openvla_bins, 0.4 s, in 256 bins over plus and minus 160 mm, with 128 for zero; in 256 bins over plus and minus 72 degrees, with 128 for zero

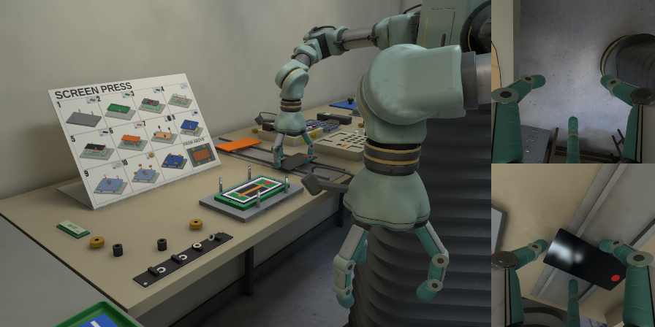R 127 -13 1221, -1 94 34, 65 -25 72, 89, tips 0 -52 146, 46 26 146, -45 26 146. L 164 145 512, 0 95 33, -12 -32 94, 95, tips 0 55 146, 48 -28 146, -48 -27 147. Base. Camera 1229, 0 -94 -34

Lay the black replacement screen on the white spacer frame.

128 131 129 128 128 128 160 128 128 128 128 128 128 128 128 128 128 128 128 128 128 128 171 128 128 128 128 128 128 128 128 128 128 128 128
